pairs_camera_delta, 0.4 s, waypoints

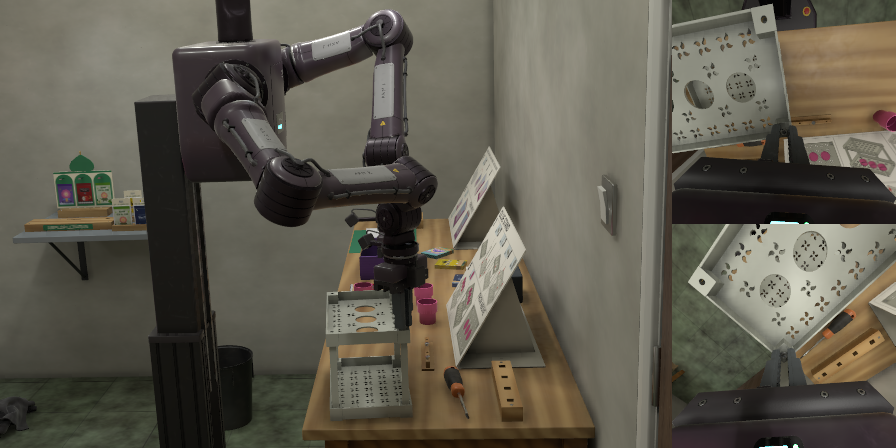R 128 184 1737, 6 97 25, 65 -22 73, 9. L 126 129 1967, 6 97 24, 25 -24 94, 11. Base. Camera 787, -5 -97 -23

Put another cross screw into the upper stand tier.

R: position x=+0 y=+2 z=+1 rotation rx=-1.0 ry=-8.1 rz=-1.6 grip=+12 | L: position x=+0 y=+2 z=+1 rotation rx=-0.3 ry=-7.9 rz=-1.7 grip=+9 | base forward=+0 left=+0 turn_left=+0.0
